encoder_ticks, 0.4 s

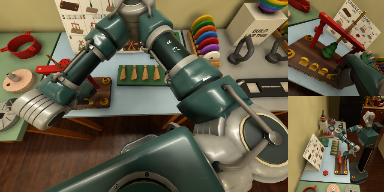R joints 94 -2 -101 116 66 -109 142, 375 119 885, 1 -1 -100, 90 -43 2, 1, tips 15 33 125, 16 53 126, 6 44 71, -10 41 63, -22 39 58. Torso joints 623. Base. Camera 108 -25 1321, 38 -17 -91, -40 -92 0
3116,2026,902,3373,2797,805,3661,1,15,33,125,16,53,126,6,44,71,-10,41,63,-22,39,58,623,0,0,2048

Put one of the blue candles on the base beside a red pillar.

3116,2026,902,3373,2796,805,3661,8,15,31,125,15,63,126,6,44,73,-10,41,64,-22,39,58,623,0,0,2048
